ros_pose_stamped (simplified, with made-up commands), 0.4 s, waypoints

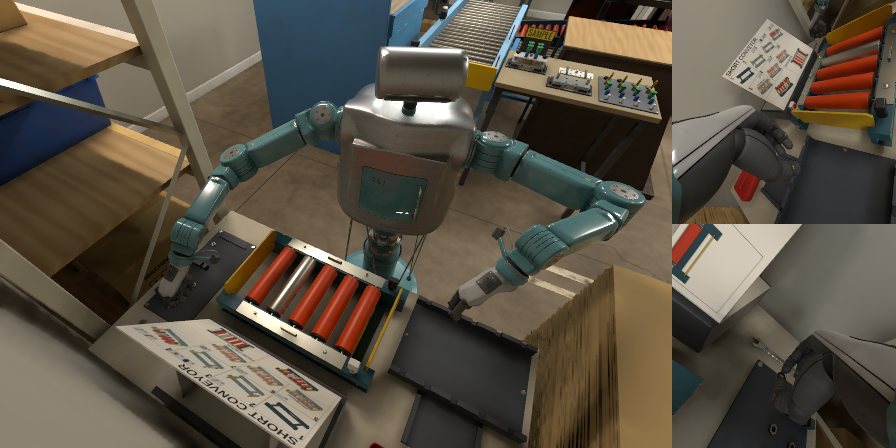R 610 -500 75, 1 -4 -100, 96 -26 2, 3, tips 18 33 106, 18 59 107, 6 44 69. L 479 241 247, 0 -1 -100, -71 70 -1, 20, tips 15 -29 125, 21 -64 125, 4 -64 125. Base. Camera 897 58 941, -62 -20 -76, -31 95 1
right_pose: {position: {x: 0.6104, y: -0.5004, z: 0.0755}, orientation: {x: 0.795, y: 0.606, z: -0.008, w: 0.018}}
right_gripper: {position: 0.0034}
right_thumb: {thumb_x: 0.0176, thumb_y: 0.0331, thumb_z: 0.1060}
right_index: {index_x: 0.0183, index_y: 0.0588, index_z: 0.1074}
right_middle: {middle_x: 0.0062, middle_y: 0.0442, middle_z: 0.0686}
left_pose: {position: {x: 0.4789, y: 0.2405, z: 0.2474}, orientation: {x: 0.384, y: -0.923, z: 0.004, w: 0.000}}
left_gripper: {position: 0.0200}
left_thumb: {thumb_x: 0.0149, thumb_y: -0.0291, thumb_z: 0.1247}
left_index: {index_x: 0.0213, index_y: -0.0639, index_z: 0.1251}
left_middle: {middle_x: 0.0040, middle_y: -0.0643, middle_z: 0.1254}
base: {forward: 0.0000, left: 0.0000, turn_left: 0.000}

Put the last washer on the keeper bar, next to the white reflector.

right_pose: {position: {x: 0.6126, y: -0.4216, z: 0.1442}, orientation: {x: 0.799, y: 0.601, z: -0.012, w: 0.017}}
right_gripper: {position: 0.0014}
right_thumb: {thumb_x: 0.0175, thumb_y: 0.0322, thumb_z: 0.1061}
right_index: {index_x: 0.0182, index_y: 0.0576, index_z: 0.1067}
right_middle: {middle_x: 0.0062, middle_y: 0.0442, middle_z: 0.0685}
left_pose: {position: {x: 0.4790, y: 0.2406, z: 0.2473}, orientation: {x: 0.384, y: -0.923, z: 0.004, w: 0.000}}
left_gripper: {position: 0.0206}
left_thumb: {thumb_x: 0.0148, thumb_y: -0.0286, thumb_z: 0.1243}
left_index: {index_x: 0.0213, index_y: -0.0638, index_z: 0.1251}
left_middle: {middle_x: 0.0040, middle_y: -0.0642, middle_z: 0.1254}
base: {forward: 0.0000, left: 0.0006, turn_left: 0.001}
